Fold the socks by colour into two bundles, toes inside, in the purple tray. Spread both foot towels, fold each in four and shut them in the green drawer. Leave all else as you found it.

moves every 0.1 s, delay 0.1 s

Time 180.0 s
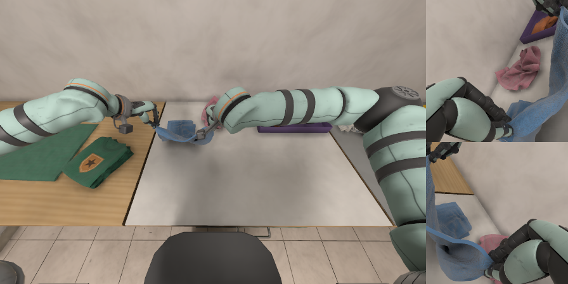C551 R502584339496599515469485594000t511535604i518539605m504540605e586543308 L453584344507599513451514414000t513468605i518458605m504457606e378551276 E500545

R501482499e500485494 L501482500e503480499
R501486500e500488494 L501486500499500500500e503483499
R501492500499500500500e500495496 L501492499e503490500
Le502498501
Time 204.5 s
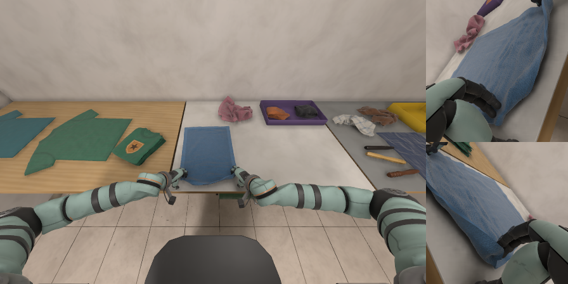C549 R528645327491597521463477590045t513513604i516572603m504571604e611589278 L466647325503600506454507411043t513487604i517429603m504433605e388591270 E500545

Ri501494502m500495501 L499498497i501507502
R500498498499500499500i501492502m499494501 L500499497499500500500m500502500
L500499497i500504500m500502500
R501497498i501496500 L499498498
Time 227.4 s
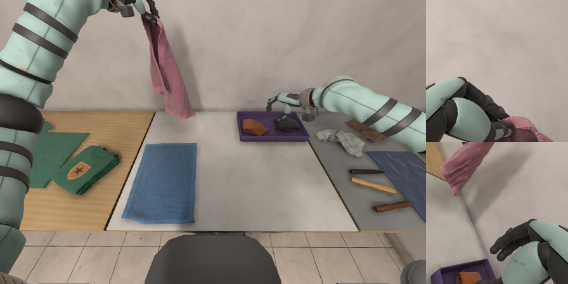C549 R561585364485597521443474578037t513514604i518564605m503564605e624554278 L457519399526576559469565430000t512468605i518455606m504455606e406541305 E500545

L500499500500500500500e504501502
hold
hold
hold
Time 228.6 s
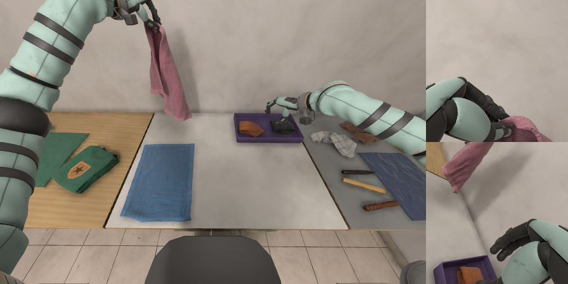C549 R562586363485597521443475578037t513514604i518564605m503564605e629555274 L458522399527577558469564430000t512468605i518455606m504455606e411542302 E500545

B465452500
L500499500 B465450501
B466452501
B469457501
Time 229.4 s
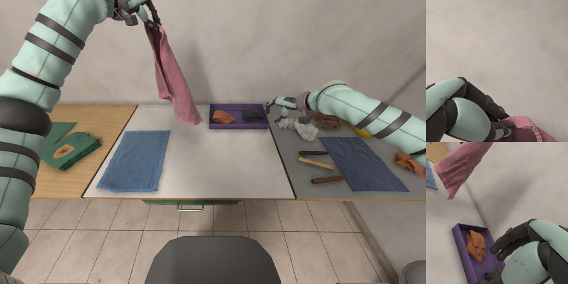C549 R560586365484597521444474578037t513514604i518564605m503564605e623556279 L457520400526577559469564430000t512468605i518455606m504455606e405543306 E500545

hold
hold
hold
hold
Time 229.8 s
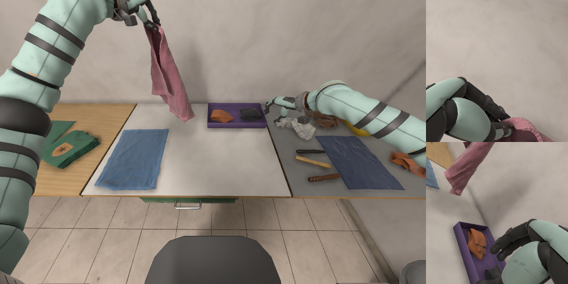C549 R561586365485597521443475578037t513514604i518564605m503564605e625555278 L457522400526577558469564430000t512468605i518455606m504455606e407542305 E500545

hold
hold
hold
hold
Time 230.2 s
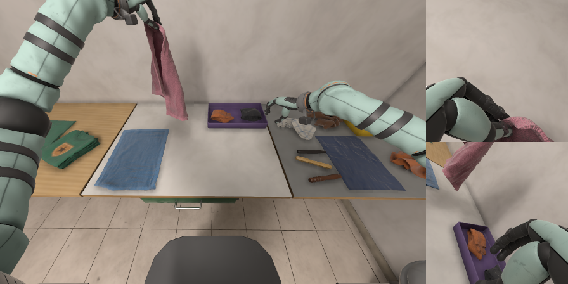C549 R561586365485597521443474578037t513514604i518564605m503564605e624555279 L457520400526577559469564430000t512468605i518455606m504455606e406542306 E500545

hold
hold
hold
hold
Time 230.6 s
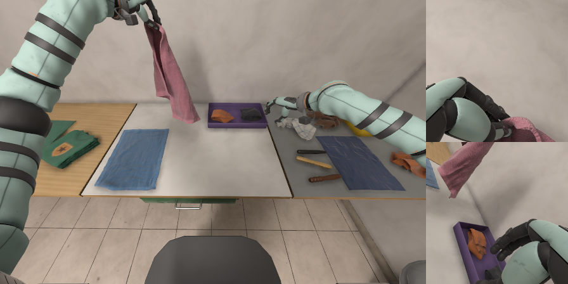C549 R561586364485597521443474578037t513514604i518564605m503564605e624555278 L457521400526577559469564430000t512468605i518455606m504455606e406542305 E500545

hold
hold
hold
hold
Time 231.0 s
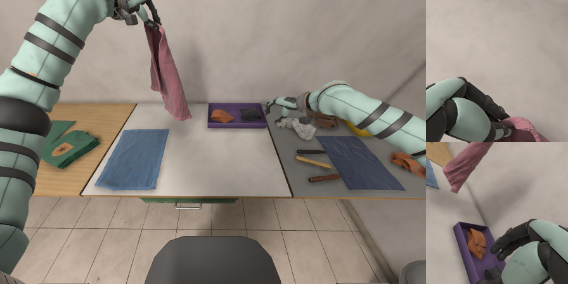C549 R561586365485597521443474578037t513514604i518564605m503564605e624555278 L457521400526577559469564430000t512468605i518455606m504455606e406542306 E500545

hold
hold
hold
hold
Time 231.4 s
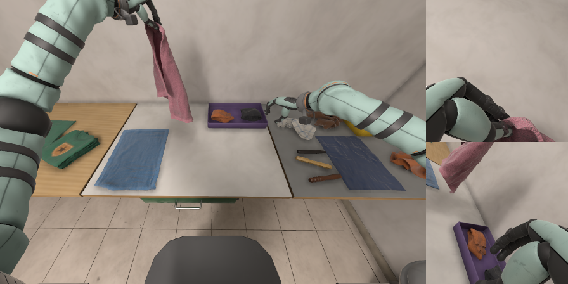C549 R561586364485597521443474578037t513514604i518564605m503564605e624555278 L457521400526577559469564430000t512468605i518455606m504455606e406542306 E500545

hold
hold
hold
hold
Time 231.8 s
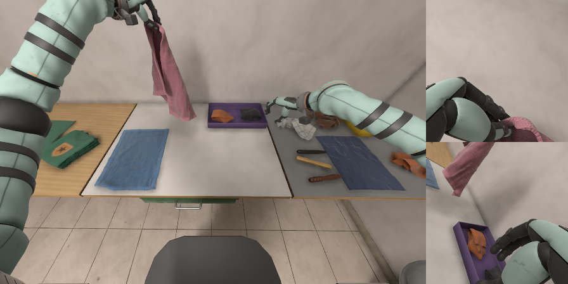C549 R561586364485597521443474578037t513514604i518564605m503564605e624555278 L457521400526577559469564430000t512468605i518455606m504455606e406542306 E500545

hold
hold
hold
hold
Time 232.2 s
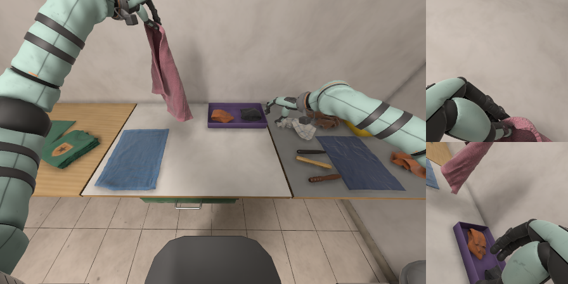C549 R561586364485597521443474578037t513514604i518564605m503564605e624555278 L457521400526577559469564430000t512468605i518455606m504455606e406542306 E500545

hold
hold
hold
hold
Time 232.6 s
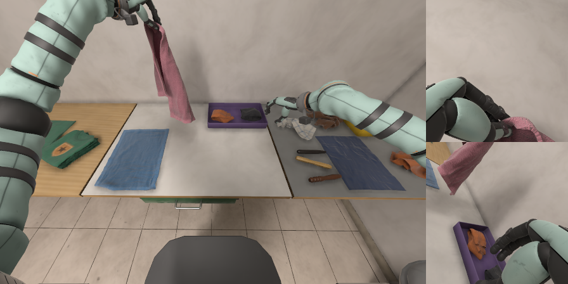C549 R561586364485597521443474578037t513514604i518564605m503564605e624555278 L457521400526577559469564430000t512468605i518455606m504455606e406542306 E500545

hold
hold
hold
hold
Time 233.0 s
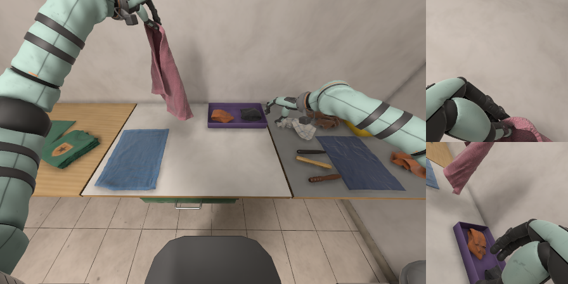C549 R561586364485597521443474578037t513514604i518564605m503564605e624555278 L457521400526577559469564430000t512468605i518455606m504455606e406542306 E500545

hold
hold
hold
hold
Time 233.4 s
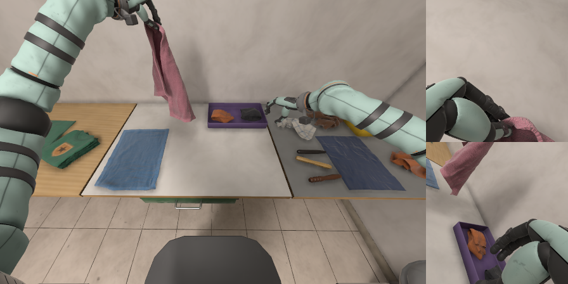C549 R561586364485597521443474578037t513514604i518564605m503564605e624555278 L457521400526577559469564430000t512468605i518455606m504455606e406542306 E500545

hold
hold
hold
hold
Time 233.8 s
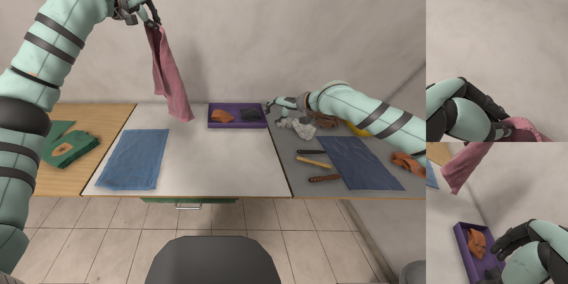C549 R561586364485597521443474578037t513514604i518564605m503564605e624555278 L457521400526577559469564430000t512468605i518455606m504455606e406542306 E500545

hold
hold
hold
hold
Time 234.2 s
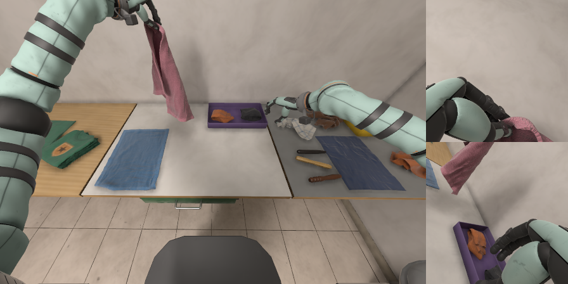C549 R561586364485597521443474578037t513514604i518564605m503564605e624555278 L457521400526577559469564430000t512468605i518455606m504455606e406542306 E500545

hold
hold
hold
hold
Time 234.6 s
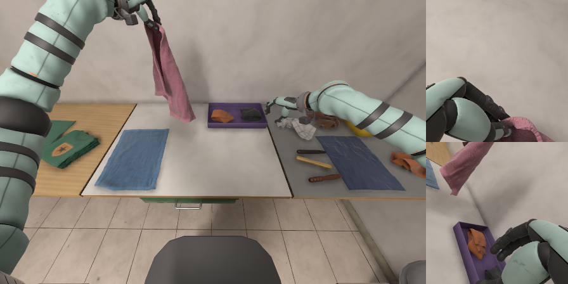C549 R561586364485597521443474578037t513514604i518564605m503564605e624555278 L457521400526577559469564430000t512468605i518455606m504455606e406542306 E500545

hold
hold
hold
hold
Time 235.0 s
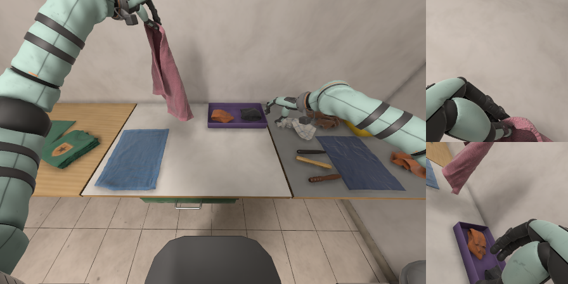C549 R561586364485597521443474578037t513514604i518564605m503564605e624555278 L457521400526577559469564430000t512468605i518455606m504455606e406542306 E500545

hold
hold
hold
hold
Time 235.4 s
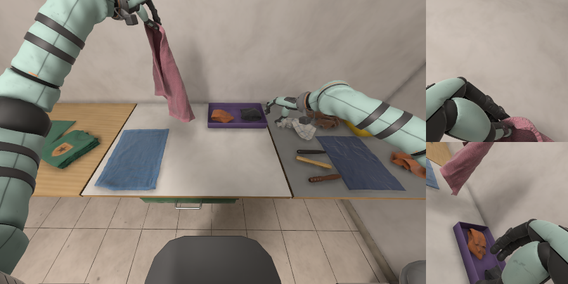C549 R561586364485597521443474578037t513514604i518564605m503564605e624555278 L457521400526577559469564430000t512468605i518455606m504455606e406542306 E500545

hold
hold
hold
hold
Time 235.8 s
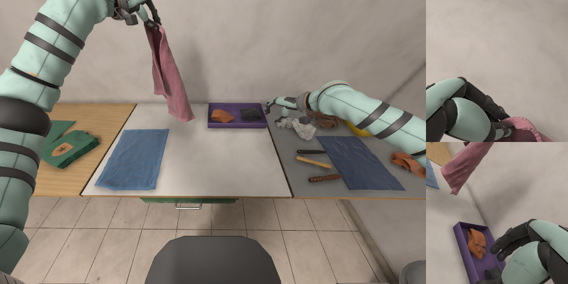C549 R561586364485597521443474578037t513514604i518564605m503564605e624555278 L457521400526577559469564430000t512468605i518455606m504455606e406542306 E500545

hold
hold
hold
hold
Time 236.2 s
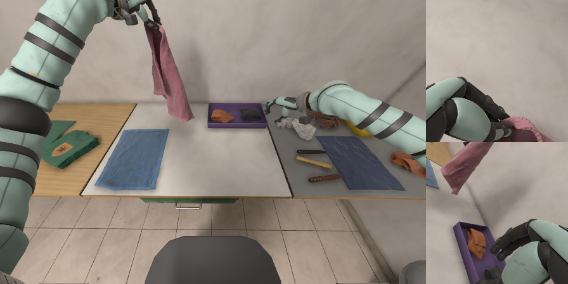C549 R561586364485597521443474578037t513514604i518564605m503564605e624555278 L457521400526577559469564430000t512468605i518455606m504455606e406542306 E500545

hold
hold
hold
hold
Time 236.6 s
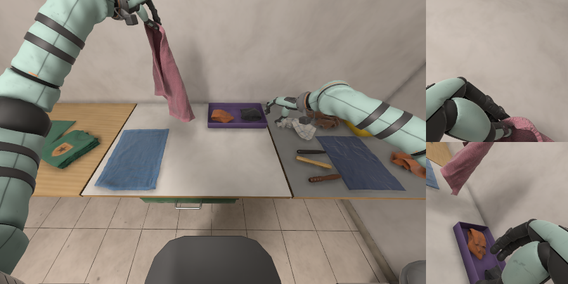C549 R561586364485597521443474578037t513514604i518564605m503564605e624555278 L457521400526577559469564430000t512468605i518455606m504455606e406542306 E500545

hold
hold
hold
hold
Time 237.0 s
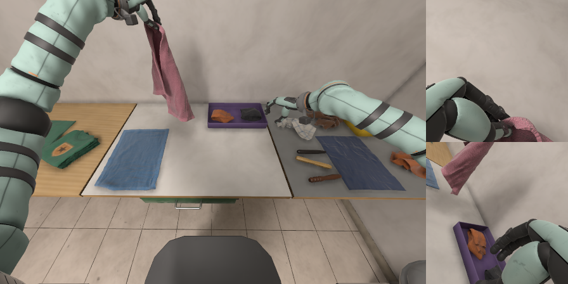C549 R561586364485597521443474578037t513514604i518564605m503564605e624555278 L457521400526577559469564430000t512468605i518455606m504455606e406542306 E500545

hold
hold
hold
hold
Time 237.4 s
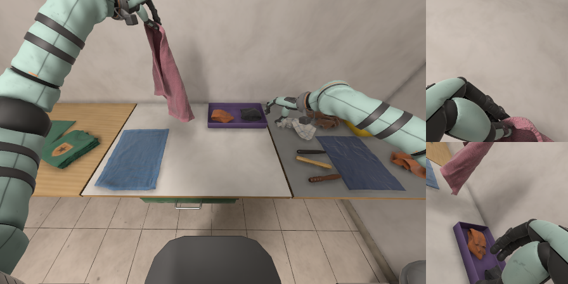C549 R561586364485597521443474578037t513514604i518564605m503564605e624555278 L457521400526577559469564430000t512468605i518455606m504455606e406542306 E500545

L507499493500497500500
L516499488499494500500
L522499486499493500500
L525500484499492501500
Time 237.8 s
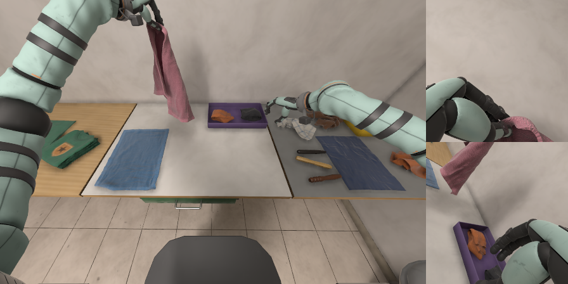C549 R561586364485597521443474578037t513514604i518564605m503564605e624555278 L462521397523577559473563428000t512468605i518455606m504455606e407542306 E500545

L526499483499491501500
L527499483498491500500
L527500482498491500500
L527500482498490500500
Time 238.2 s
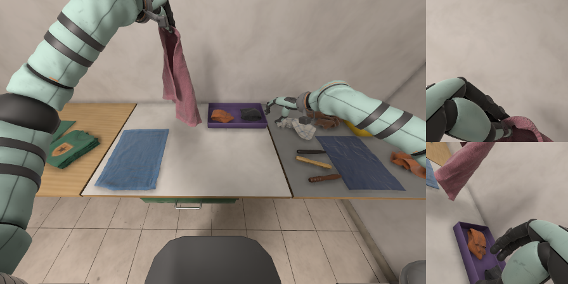C549 R561586365485597521443474578037t513514604i518564605m503564605e624555278 L473522390514579560483562423000t512468605i518455606m504455606e413541309 E500545

L526501482498490500500
L525500483499491500500
L522500484499492500500
L519501485498492500500
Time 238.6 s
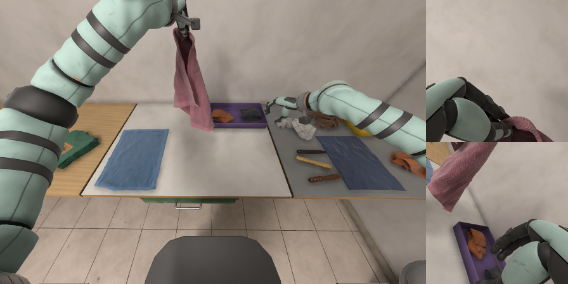C549 R561586365485597521443474578037t513514604i518564605m503564605e624555278 L484523383505580560494560420000t512468605i518455606m504455606e422539312 E500545

L516502487498492500500m501515491
L514502488499493500500
L513503488499494500500
L512503488499494500500
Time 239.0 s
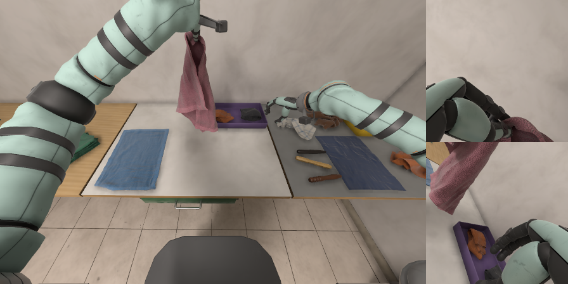C549 R561586365485597521443474578037t513514604i518564605m503564605e624555278 L492524378498581558503558419000t512468605i518456606m503455606e431538314 E500545

L511504488499493500500
L511505489499493500500
L511505490498494500500e516499501
L510505490499494500500
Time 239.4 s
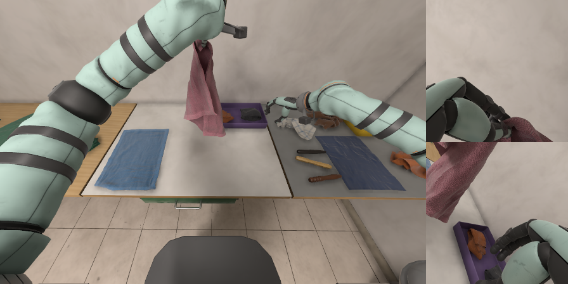C549 R561586365485597521443474578037t513514604i518564605m503564605e624555278 L497527373493582556511557418000t511468605i518456606m503455606e439538315 E500545

L509505490499495500500
L508505490499495500500
L507505491499495500500
L507504492499495499500
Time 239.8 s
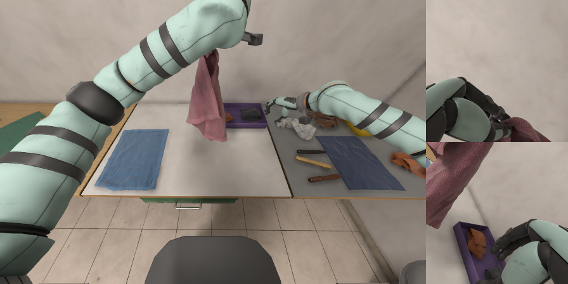C549 R561586365485597521443474578037t513514604i518564605m503564605e624555278 L501530370488583554517556419000t511468605i518456606m503455606e445540315 E500545

L507503492499496499500
L506502492500496500500
hold
L500499497
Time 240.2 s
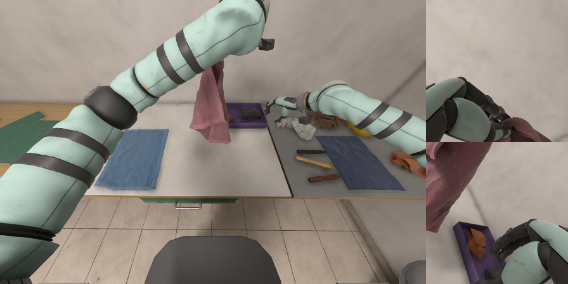C549 R561586365485597521443474578037t513514604i518564605m503564605e624555278 L505532367485584553523555419000t511468605i518456606m503455606e450542315 E500545

hold
hold
hold
hold
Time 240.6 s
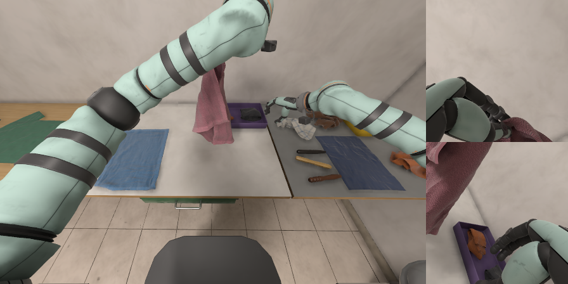C549 R561586365485597521443474578037t513514604i518564605m503564605e624555278 L505532367485584553523555419000t511468605i518456606m503455606e450542315 E500545

L498499498
hold
hold
L498498498
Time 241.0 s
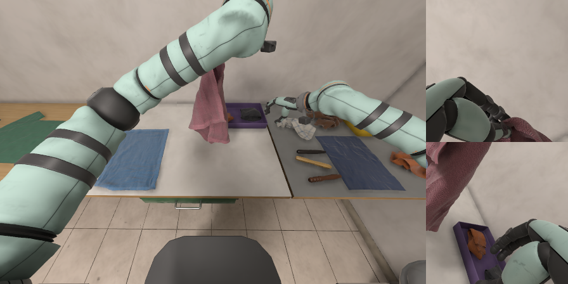C549 R561586365485597521443474578037t513514604i518564605m503564605e624555278 L504532367485584553523555419000t511468605i518456606m503455606e450542315 E500545

hold
hold
hold
hold
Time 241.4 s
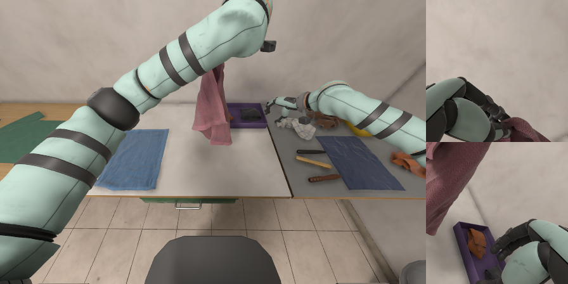C549 R561586365485597521443474578037t513514604i518564605m503564605e624555278 L504532367485584553523555419000t511468605i518456606m503455606e450542315 E500545

hold
L497503500
L495508501
L493511502501500500500
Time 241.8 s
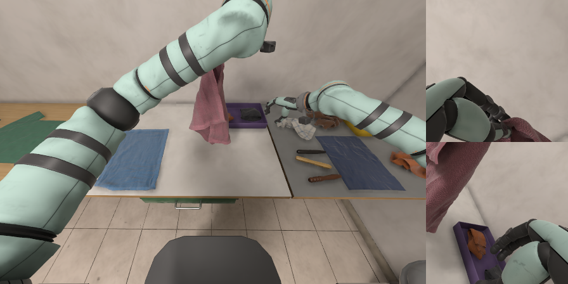C549 R561586365485597521443474578037t513514604i518564605m503564605e624555278 L504533367485584553523555420000t511468605i518456606m503455606e449544315 E500545

L493513503
L493514504501500500500
L492514505
L492513504501500500500e488504500
